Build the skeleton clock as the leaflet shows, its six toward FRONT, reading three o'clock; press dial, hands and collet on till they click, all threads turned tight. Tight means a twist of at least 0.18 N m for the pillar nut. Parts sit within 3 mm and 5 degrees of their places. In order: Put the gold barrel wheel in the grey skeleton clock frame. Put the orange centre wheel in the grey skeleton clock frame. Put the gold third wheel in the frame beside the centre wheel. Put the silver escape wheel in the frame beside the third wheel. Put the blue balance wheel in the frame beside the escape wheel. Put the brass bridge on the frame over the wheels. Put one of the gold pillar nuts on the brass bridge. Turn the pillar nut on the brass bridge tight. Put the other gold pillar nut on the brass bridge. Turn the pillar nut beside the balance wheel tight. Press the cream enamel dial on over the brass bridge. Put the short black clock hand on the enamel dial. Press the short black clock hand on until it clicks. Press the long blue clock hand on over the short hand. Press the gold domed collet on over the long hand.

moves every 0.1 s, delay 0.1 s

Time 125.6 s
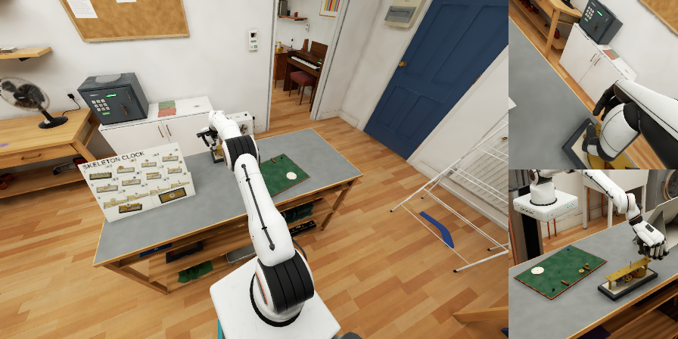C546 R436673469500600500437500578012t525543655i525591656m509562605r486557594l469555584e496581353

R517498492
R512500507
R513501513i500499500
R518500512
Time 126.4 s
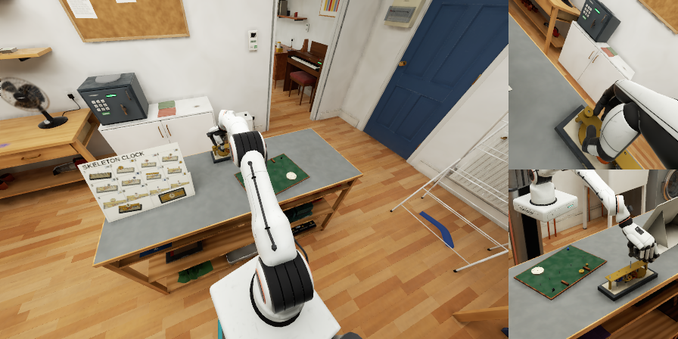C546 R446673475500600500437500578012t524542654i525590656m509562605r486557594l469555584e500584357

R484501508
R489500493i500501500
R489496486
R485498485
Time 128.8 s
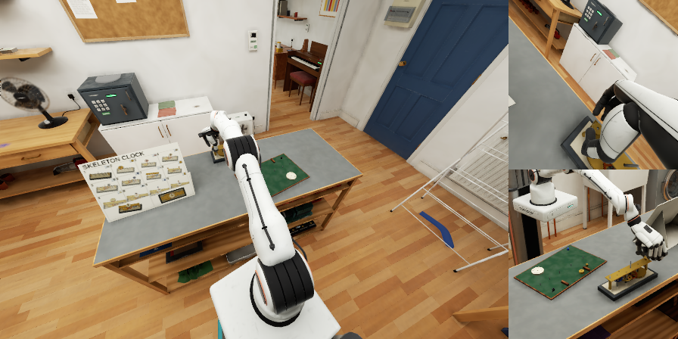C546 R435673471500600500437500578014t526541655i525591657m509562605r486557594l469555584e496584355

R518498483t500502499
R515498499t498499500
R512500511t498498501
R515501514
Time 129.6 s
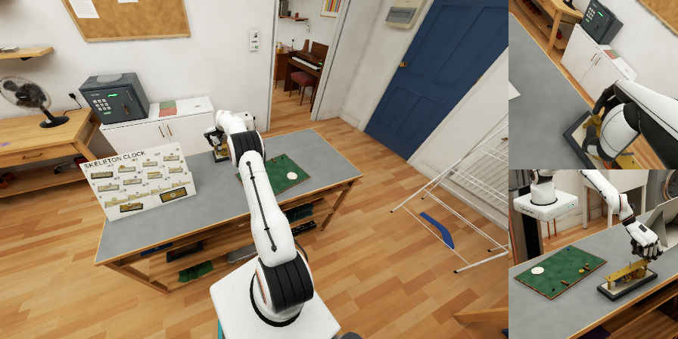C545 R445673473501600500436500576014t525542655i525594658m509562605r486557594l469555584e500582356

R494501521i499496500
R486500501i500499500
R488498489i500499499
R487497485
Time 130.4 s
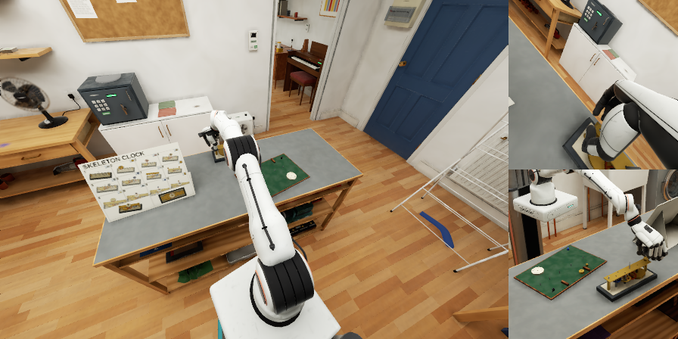C546 R435673472500600500437500578012t526543655i524591656m509562605r486557594l469555584e496585355

R522498499
R516498500
Rt499499500
hold
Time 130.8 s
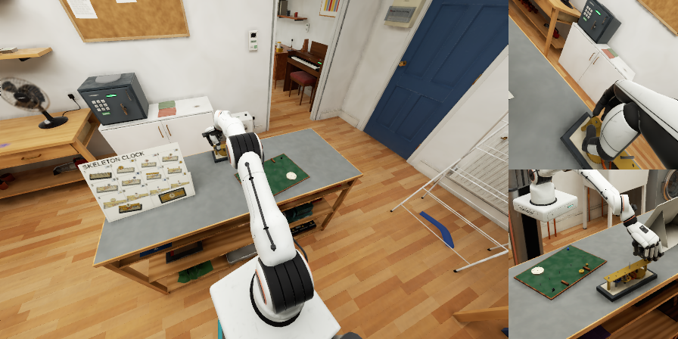C546 R441673473500600500437500578012t525543655i524591656m509562605r486557594l469555584e498583355

hold
Rt500504500i501496500
Rt500505500i501495500
hold
Rt500498500i500495500
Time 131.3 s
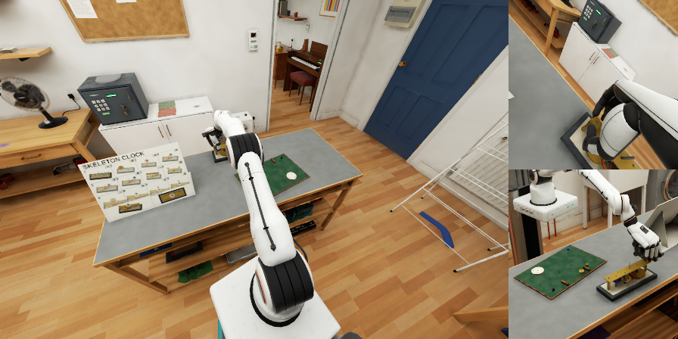C546 R441673472500600500437500578008t524545655i525587657m509562605r486557594l469555584e498583355

Rt500500499i500498499
Rt501510495i502490495m500500497r500500497l501501498
Rt502520491i503483490m500499495r500500496l501501496
Rt503522490i504480489r500500496
Rt503521491m500500495r500500496l501501496
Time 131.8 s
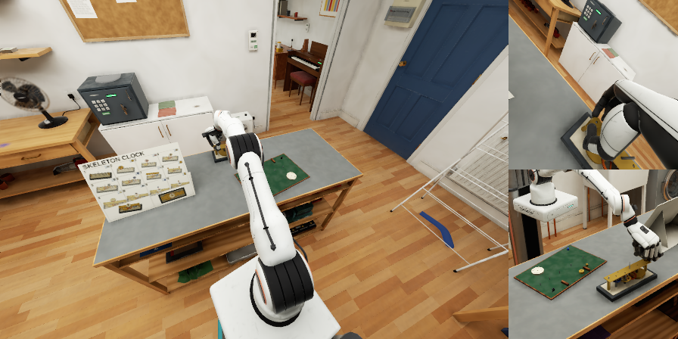C546 R441673473500600500437500578006t525546654i526586656m509561601r486557590l470556581e498583355

Rt502518492i503483491m500500495r500500496l501501497
Rt500514494i501485493r500500496l501501497
Ri501485492m500500496r500501496l500501497
Rt501510496i501489495m500500496r500501496l500500497
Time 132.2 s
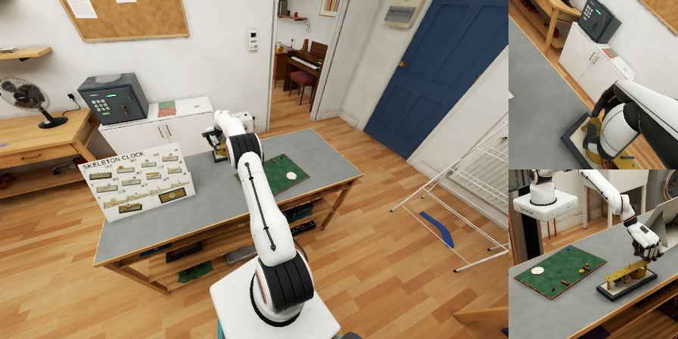C546 R441673473500600500437500578005t525547654i526586657m509561596r486558585l470558577e498583355

Rm500500496r500501496l500501497
Rm500501496r499501496l500501497
hold
R501499499t501513494i502486493m500502498r499502498l500501498
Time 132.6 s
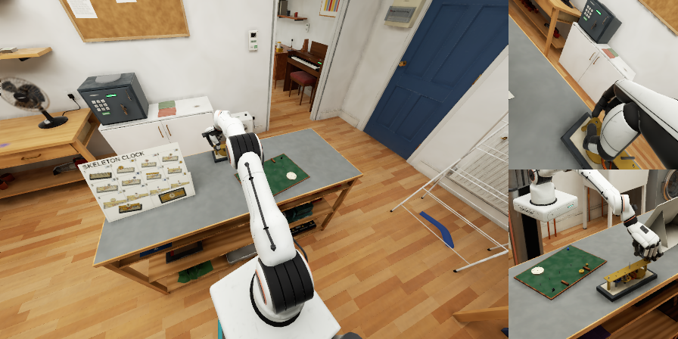C546 R441673472500600500437500578006t524546654i525586657m509563590r486559580l469559573e498583355

Rt502516493i503484492
Rt503518492i504482490r500502499
Rt503520490i504480488
Rt502517492i503482490m500501499r500502499
Rt501513494i502486493m500501498r499502498l500501499
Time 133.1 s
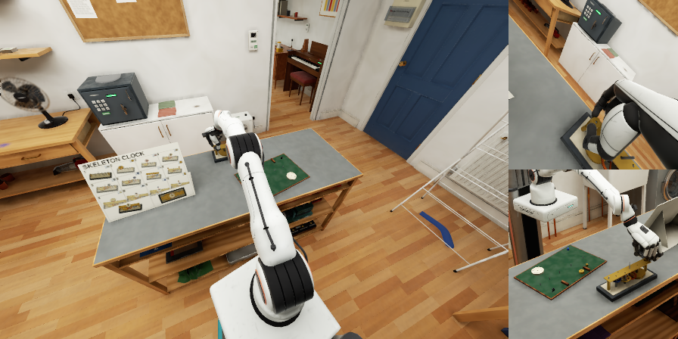C546 R441673472500600500437500578007t524547654i525586657m509564589r486561579l469560572e498583355

R501499499500503500500t502514494i503485492l500500499
R501499499500511500500t501511495i502488494
R501499498500517500500t501510496i501489495
R501499498501519500500m500500501r500500501l501500501
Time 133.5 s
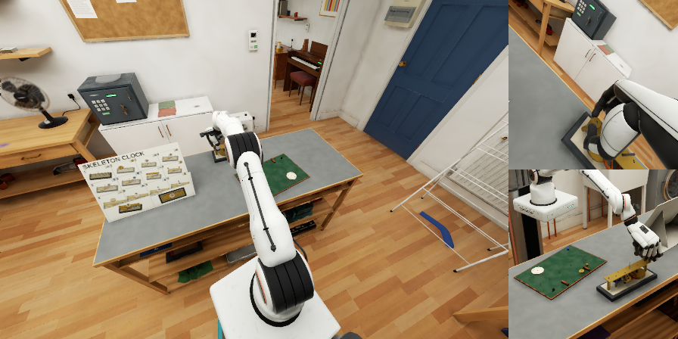C546 R441673472500600500448500586007t523547654i526586657m509564588r485562578l468560571e497580353

R502499498501520500500t503512495i502487493
R503499498500519499500t502513494i503485491
R504499498500519499500t501513494i504482490
R504499498500520499500t501515493i504480489
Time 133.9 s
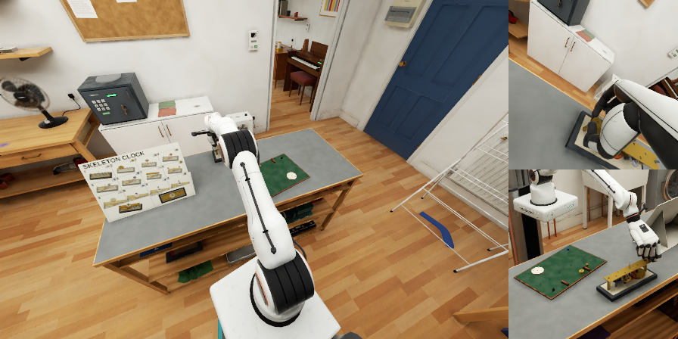C546 R441673472499600500475500597003t525550653i526586657m509564588r485562579l469560572e493578350

R504499498500519499500t501516492i503478487
R504499498500520499500t501517491i502477486
R504499498500519499500t502520490i499476486
R505498501501519499500t503519491i499491498
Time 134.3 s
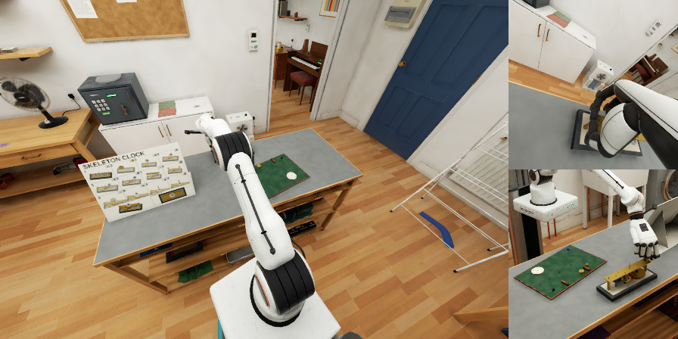C546 R440673471499600500504500600000t524555651i528571650m509564588r485562579l469560572e489579349

R508499501500517499500i501488496
Rt503519491i502488494
Rt504520490i503486493
R508501500499501500500t503521489i502486492
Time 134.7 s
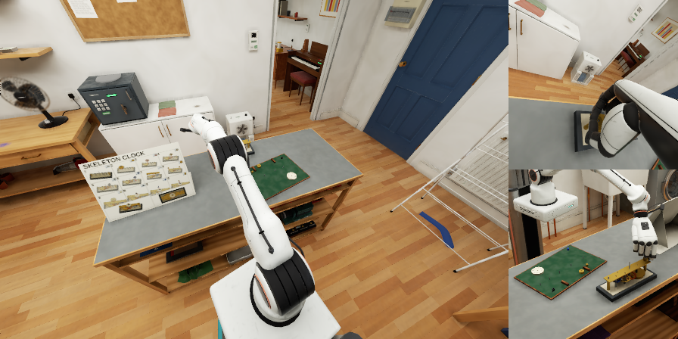C546 R440673471500600501518499598000t524556653i529571652m509564588r485562579l469560572e486581349

hold
Ri503485491
R502499499500500500500t503517491i502489493m500501497r500501497l500501498
Rt502512494i501493496m500501496l499501497
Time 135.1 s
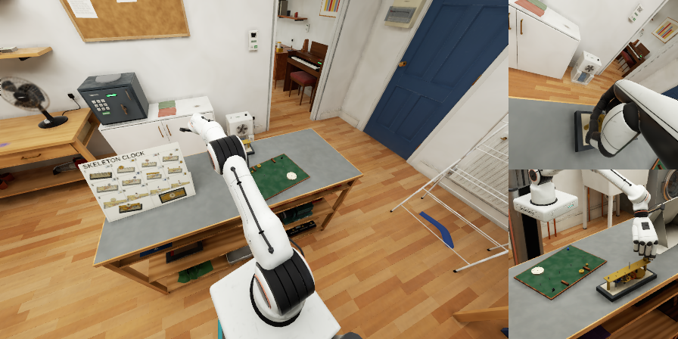C546 R439672471501600500518500598000t524556653i528571653m509565588r485562579l468560571e486582349

Rt502507496i501498498r500501497
Rt501502499i500502501m500501497r500501497l499501498
Rt501497500i500506503m500501499r500502498l500501500
Rt500497500i499506503m500499503r500500501l501499502
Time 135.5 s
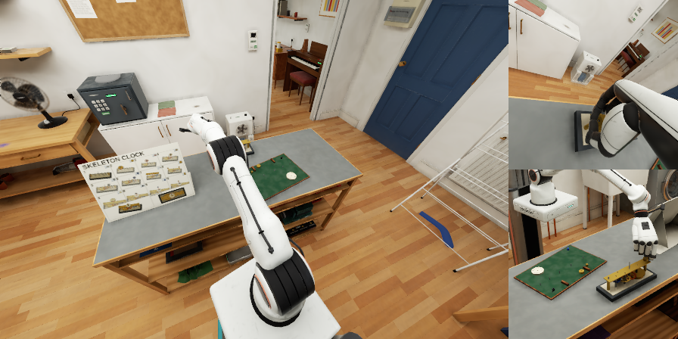C546 R439672471500600500518499598000t524555653i528573653m509566584r486562576l467562568e486582349

R503499500t500494500i499510503m500498507r500497502l501499502
R503498500t500490501i498515503m500496514r500495508l502497507
Rt500488501i498517503m500498515r500497510l502496509
R503500500t500491501i498514502m500500509r500498514
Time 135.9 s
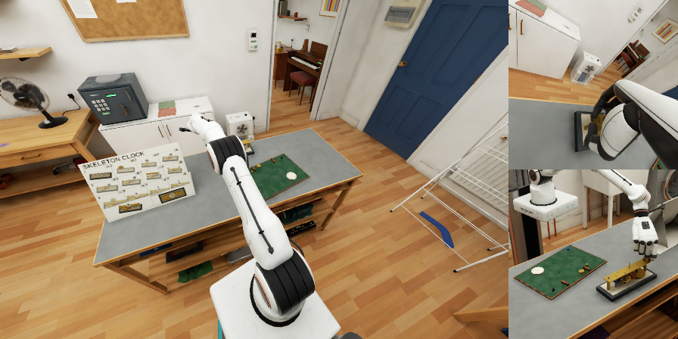C546 R439672471500600501518499598007t524545654i527586656m509562598r486558583l469558576e486582349

Ri498509501m499500508l501499504
Rt500499500i498502500r500499506l501500502
Ri499499500l501500502
Ri500497500m500500501r500500501l500500502
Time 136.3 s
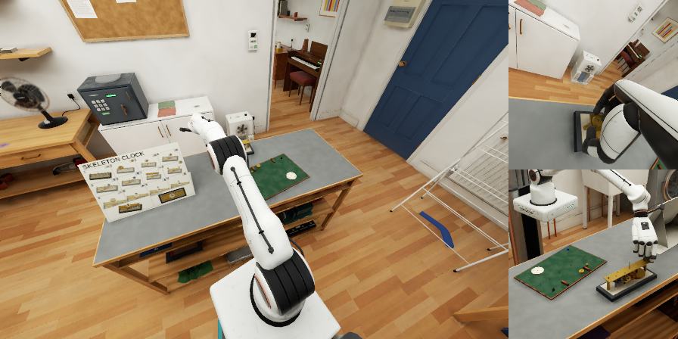C546 R439672472500600500518500598015t524541654i524593657m508562605r486557593l470557581e486582349

Ri500498500l500500502
Rt500501501l500500502
R503500499500493500500l501500502
R506502500500480501500l501499502
R508502501499472501500
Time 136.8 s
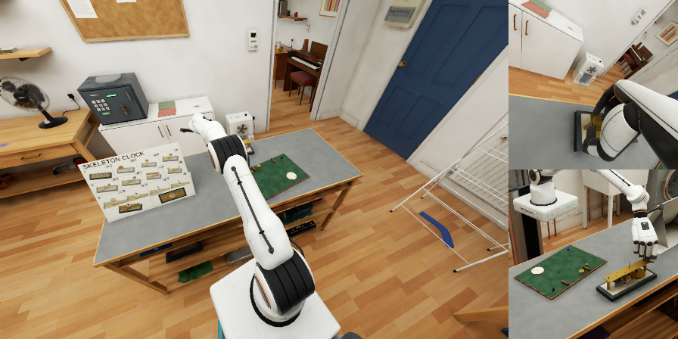C546 R440673472501600500504500600014t524541655i524593657m509562605r486557594l470556583e489579349

R506500501500474501500l500499501
R502499500500477501500
R501498500500478501500
R501498501500477502500
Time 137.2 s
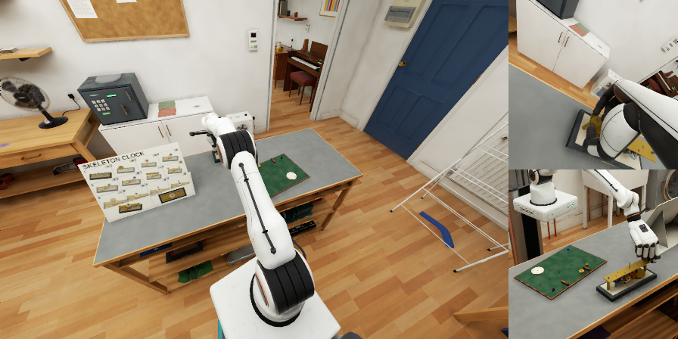C546 R441674472501600500468501595014t524542655i524593657m509562605r486557594l470555584e494578351

R501499501500477502500
R500498500500478502500
R500499500500482502500
R500498500500490502500
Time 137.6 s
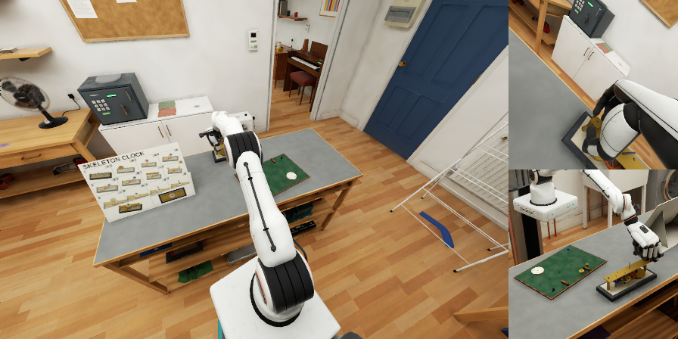C546 R441673472500600500439500580014t524542655i524593657m509562605r486557594l470555584e498582355

hold
R501499499500500501500
R501499499
hold
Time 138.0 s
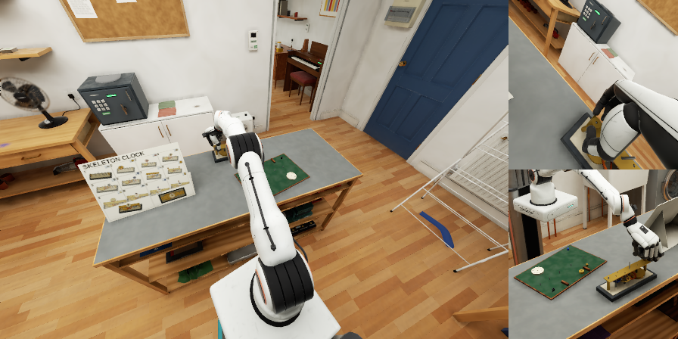C546 R441673472499600500437500578014t524542655i524593657m509562605r486557594l470555584e498582355

R499499493
R496499480
R496499479
R502498495
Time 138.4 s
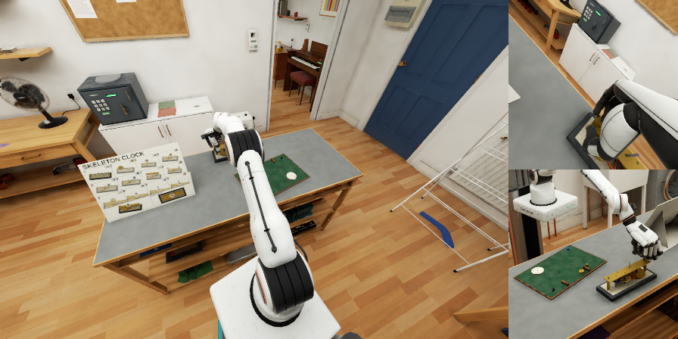C546 R440673467499600500438499578014t524542655i524593657m509562605r486557594l470555584e498576352

R509500509
R514500513
R515499510
R519498508
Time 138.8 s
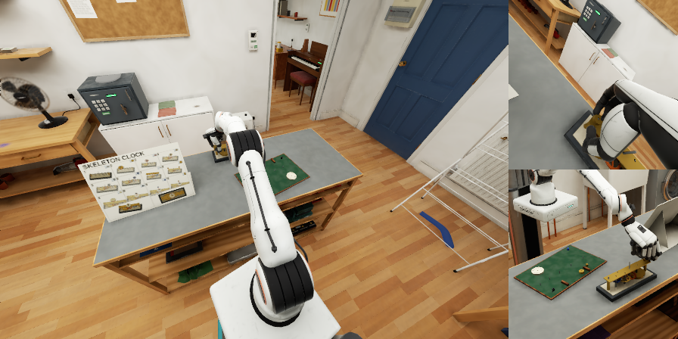C546 R443673471499600500437500578015t524542655i524595658m509562605r486557594l470555584e500580354

R515499510500501500500i500496499
R499500516i501492498
R486500520i501493498
R484500508i500498499
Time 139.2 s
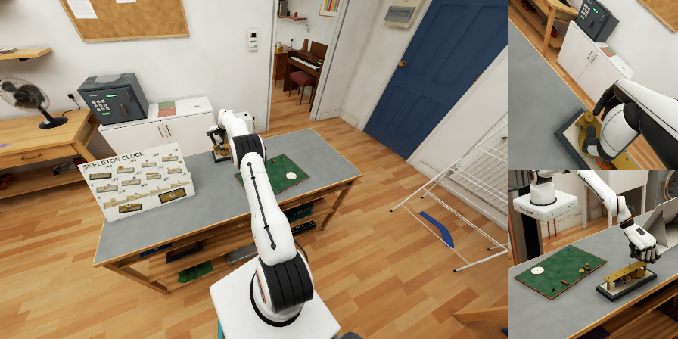C546 R444673478499600499438500578013t524541655i525590656m509562605r486557594l470555584e499589358

R488499493t501501499i500501500
R487497486t503504499
R483499485t506505498
R479498488t508507498
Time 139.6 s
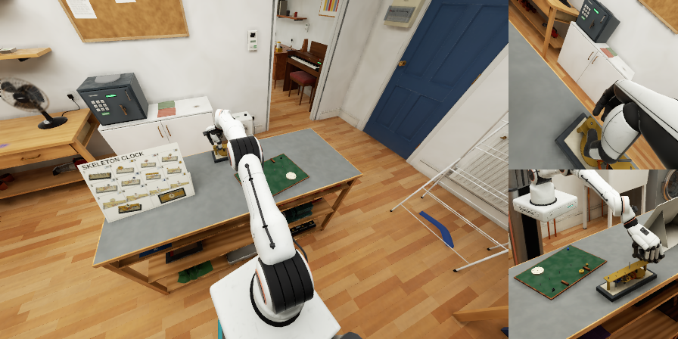C546 R439674474499600499438500578019t522536656i525591656m509562605r486557594l470555584e497586357

R481498491t506509497
R498498485
R515499475t499500500
R519497484t497498501
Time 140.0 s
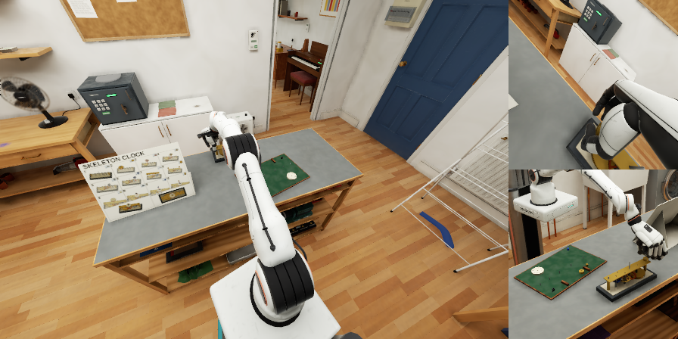C546 R438673468499600500438499578010t527545653i525591656m509562606r486557594l470555584e497578352

R514498502
R512501512
R514501512
R517499509
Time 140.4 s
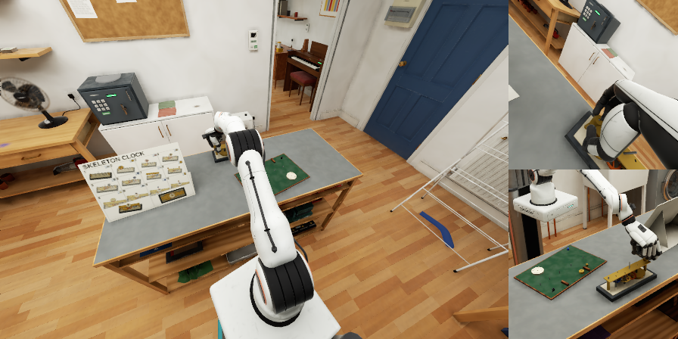C546 R443674470499600500438500578013t524543654i525593657m509562606r486557594l470555584e499579354

R519498506
R505499503i500494498
R485500500
R480500497i501492497
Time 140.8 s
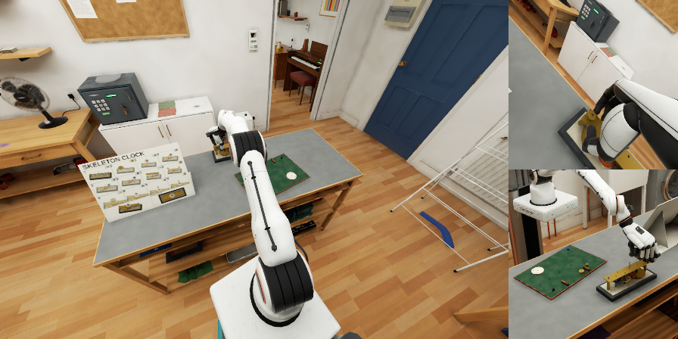C546 R443673473499600499438500578013t524542654i524593657m509562605r486557594l470555584e499582355

Ri500495499
Ri500499500
Ri500501501
hold
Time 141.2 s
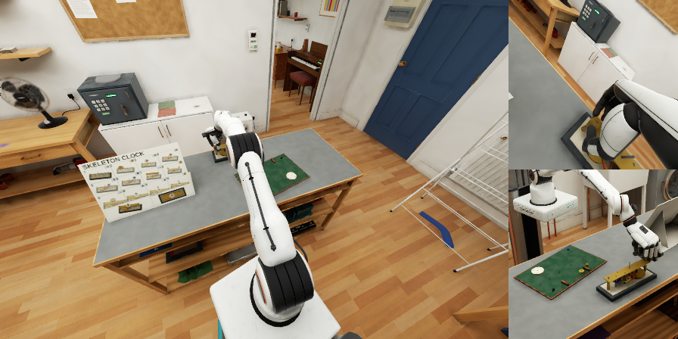C546 R441673472499600500438500578012t524543654i525590657m509562605r486557594l470555584e498582355

Ri500501500
R500499499
R499499499
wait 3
Rt500504500i500496500
Rt500505500
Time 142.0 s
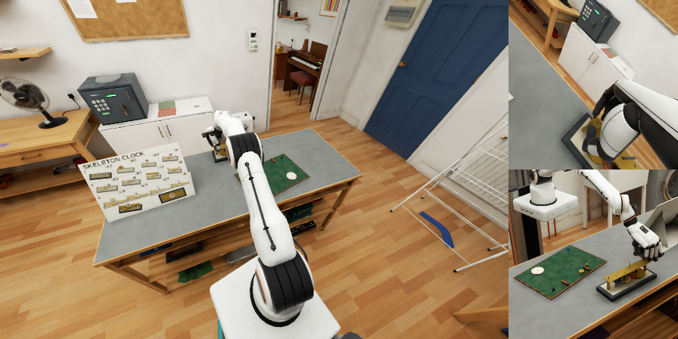C546 R441673472499600500438500578012t524543654i525591656m509562605r486557594l470555584e498582355

Ri500495500
Rt500498500i500495500
Ri501495500
Ri501495500
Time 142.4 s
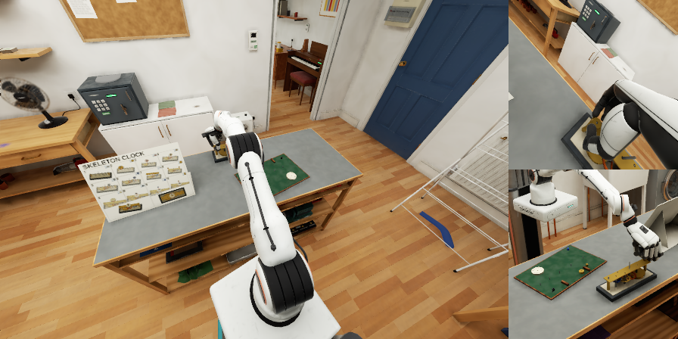C546 R441673472499600500438500578008t524544655i525585657m509562605r486557594l470555584e498582355

Rt500503499i500498499
Rt501510497i501493496m500500497r500501497l501501498
Rt501512496i501490495m500499495r500500496l501501496
Ri502490495r500500496
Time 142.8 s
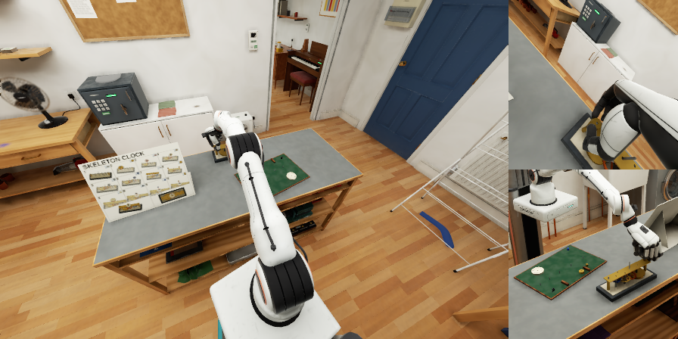C546 R440674472499600500438500578002t525548654i526582656m509561602r486557591l470556582e498582355

Rt500510496i502490495m500500495r500500496l501501496
Rt500511496i502489495m500500495r500500496l501501497
Rt500513495i502488493r500500496l501501497
Rt500514494i502487492m500500496r500501496l500500497
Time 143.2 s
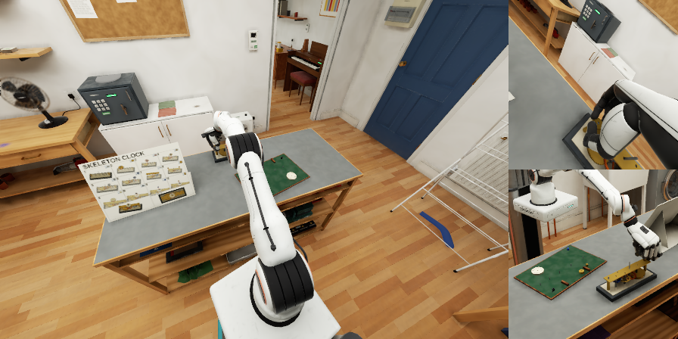C546 R440674472499600500438500578000t526552653i526578655m509561596r486557587l470557578e498582355

Rt500515493i503486491m500500496r499501496l500500497
Rt500516492i503485490m500500496r499501496l500501497
Ri503486491m500501496r499501497l500501497
R504495503501503500500t500518492i503483491r500501497
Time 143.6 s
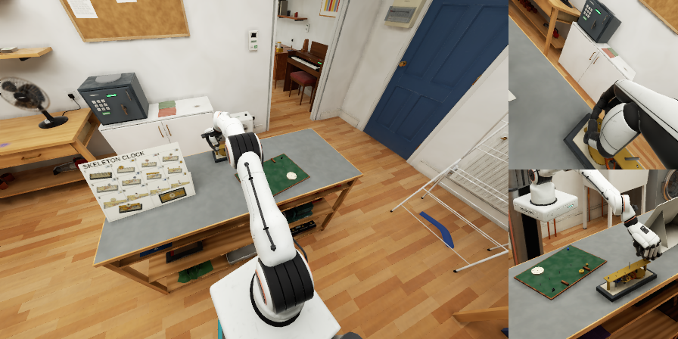C545 R440674471500600500438500578000t527556651i529571652m509561592r486558582l469558574e498582355

R504496504500510500500t501518492m500502498r500502498l500501498
R505496504500517500500t498496504i498505505m500500506r500500505l501498505
R505496503500520500500t498500502i499502503m500499515r500498513l501497512
R506497502501519500500t500509497i501494498m500499511r500499509l501498508
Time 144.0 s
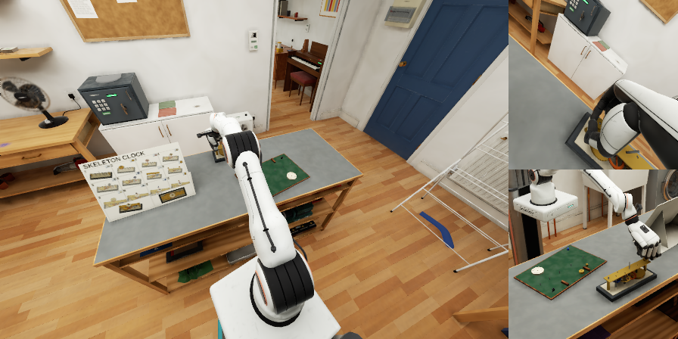C545 R440674472499600499455500590000t526554654i527573655m509561597r486558586l470556578e496579352

R506498502501519500500t502519490i503485490m500501501r500501500l500501500
R507498502500519500500t503521488i504483488m500500495r500500496l501501496
R507498501500520500500t503521488i504482488r500500496l501501497
R507498501500520499500t502521489m500500496r500501496l501501497
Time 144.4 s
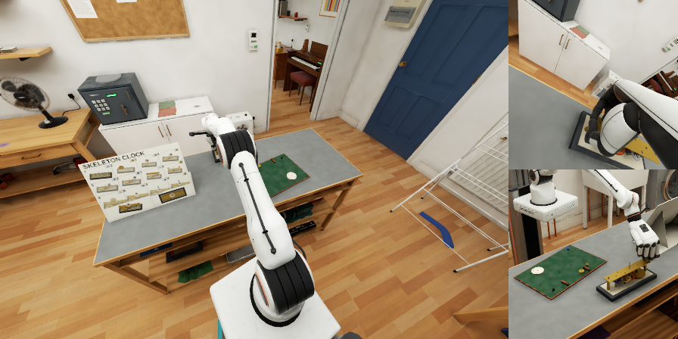C546 R440674471499600500483500598000t525557653i527571654m509561597r486558587l470557579e492577350

R507498501500520499500i504482489m500500496r500501496l500501497
R508498500500520500500m500500496r500501496l500501497
R509499500500520500500m500500496r499501496l500501497
R509502500500516499500m500501497l500501497
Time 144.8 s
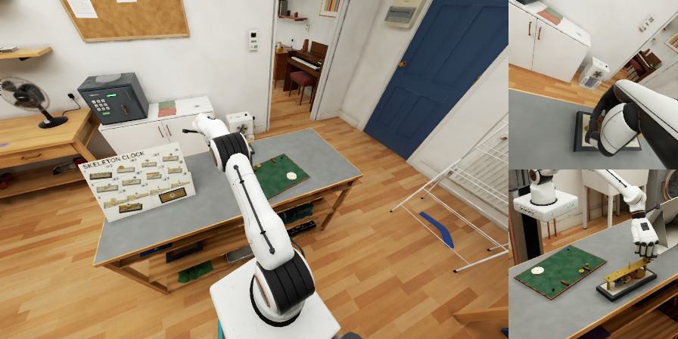C546 R439672472499600500512500599000t525557653i527571654m509561592r486559582l470559575e488580349

R509503500500509499500t503521488m500501497r499502498
Rm500502498r500502498
R510503500499501500500l500500499
Rt503519490i504484490m500502498r500502498l500501498
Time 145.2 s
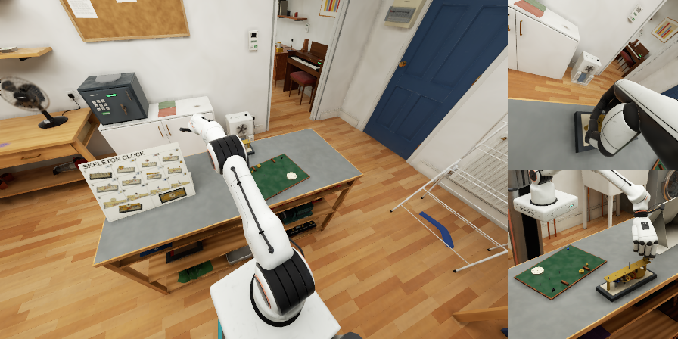C546 R439672472500600501518499598000t525557653i527571654m510564589r486561579l469559572e486582349

Rt502515492i503488493m500501496r500501497l499501497
R502499499500500500500t501510495i502493496r500501497
Rt500505497i501497498m500501496r500501497l500501498
R502499500t500499499i501502500m500501497r499501497l500501498
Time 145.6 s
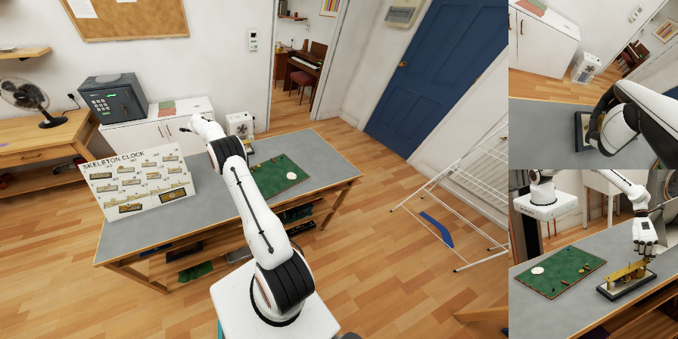C546 R439672471500600501518499598000t525556653i528572655m510565585r486562576l468561569e486582349

Rt499497500i499504501m500500501r499501501l501500501
Rm500498507r500499505l502498504
Rt500497500i500504502l501498505
R502499500t500493501i499511503m500497509r500497509l502497508
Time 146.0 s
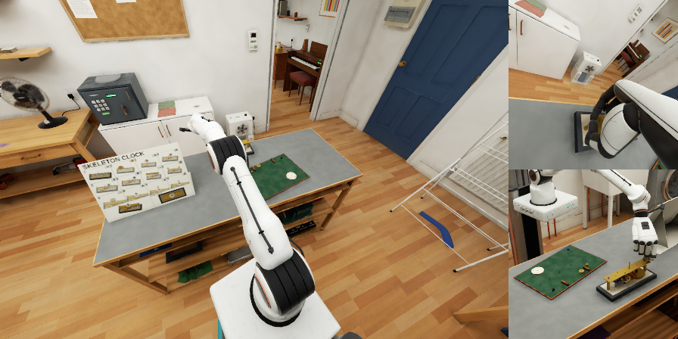C546 R439672472500600501518499598000t524553653i528574655m510564590r486561580l468559572e486582349

Rt500488501i498517502m499498512r500495508l502495507
Rt500488501i497517501m499501511r500498506l500498505
R502500499t500493500i497512500m499501509r500500503l500499502
Rt500498500i498504500m500500505r500500503l501500502
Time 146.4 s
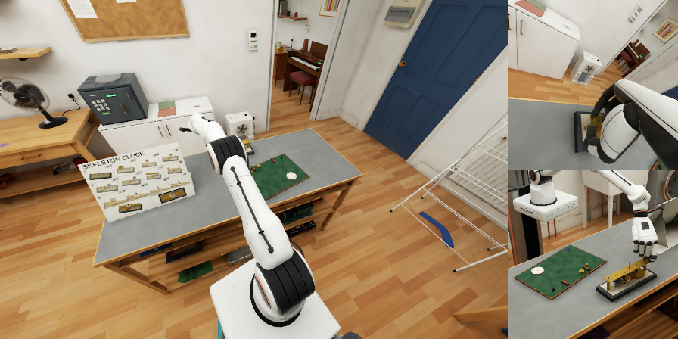C546 R439672472500600500518500598016t524541654i525593656m509563603r486558588l469556579e486582349

Ri499500500r500500503l501500502
Ri500498500r500500503l501500502
Rt500501500r500500503l501500503
R502500499500493500500r500500503
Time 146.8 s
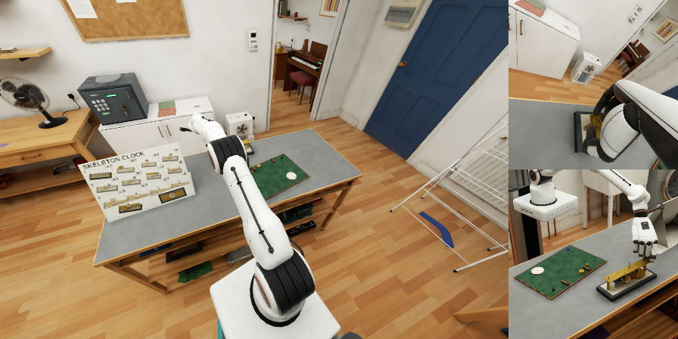C546 R439672472500600501518500598015t524541654i524593656m509562605r486558592l470555582e486582349

R505503500500480500500l500500502
R508503500499473500500r500500501
R506501500500474501500l500500501
R502499500500476501500
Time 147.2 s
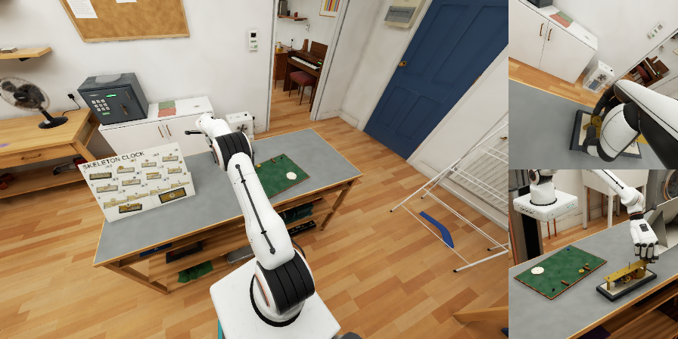C546 R441674472501600500485500599014t524541654i524593656m509562605r486558594l470555584e491578350

R501498501500477501500
R501498501500477502500
R501499500500477502500t500501500
R500498500500478501500
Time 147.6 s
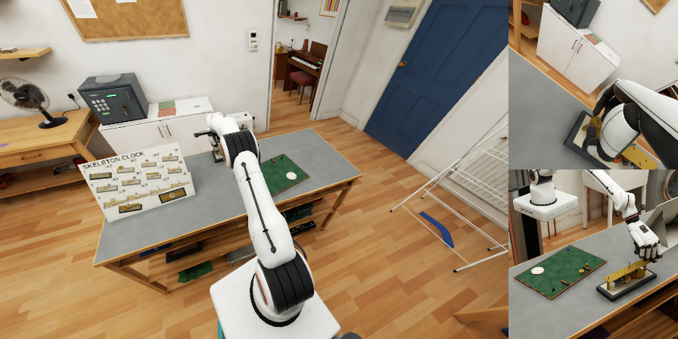C546 R441674472501600500452500588014t524542654i524593656m509562605r486558594l470555585e496579353

R500499500500482502500
R500498500500490502500
hold
hold
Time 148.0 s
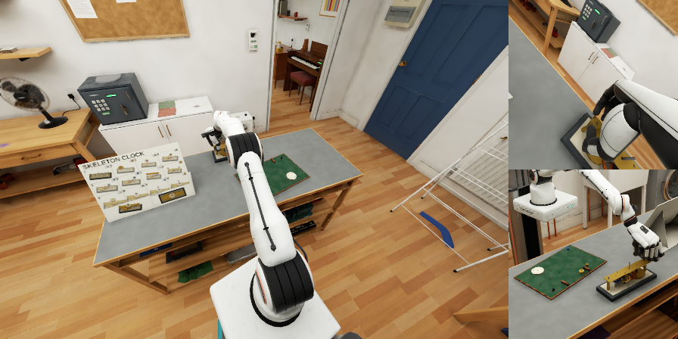C546 R441673472500600501438500578013t524542654i524593656m509562605r486558594l470555585e498582355

hold
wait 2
R501500499
R502500499
hold
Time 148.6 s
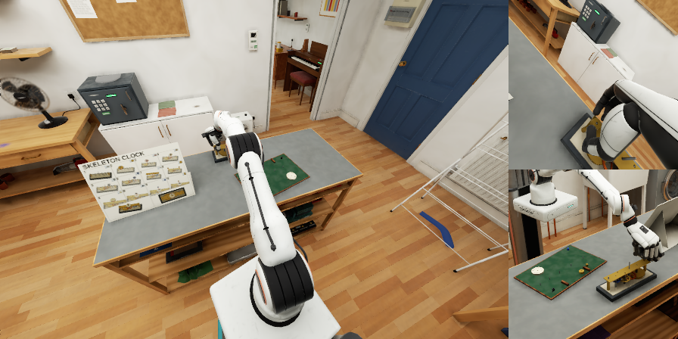C546 R441674472500600500438500578013t524542654i524593656m509562605r486558594l470555585e498582355

hold
hold
R503499512
R505499522
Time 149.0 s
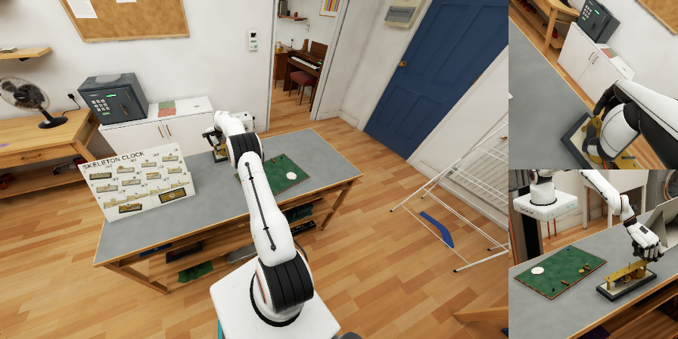C545 R441674474500600500438500578016t525540655i524593656m509562605r486558594l470555585e498585356

R503499513
R495498496t499508499
R489499489t498511498
R485498488t500512497
